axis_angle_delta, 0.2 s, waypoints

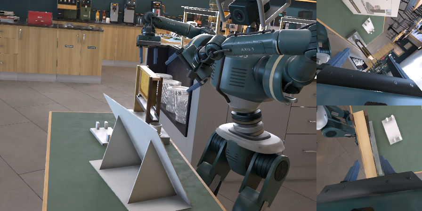R 126 -521 327, 13 33 -94, 94 -35 1, 58. L 329 -19 367, -2 -82 -58, 48 -51 71, 109. Base. Camera 1153 999 598, -57 -78 -26, -82 57 9

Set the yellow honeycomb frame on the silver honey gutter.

right position: 2.4 1.1 4.1; rotation: 0.54 0.55 0.64 0.1
left position: 0.0 0.0 0.0
base: 0.0 0.0 0.0
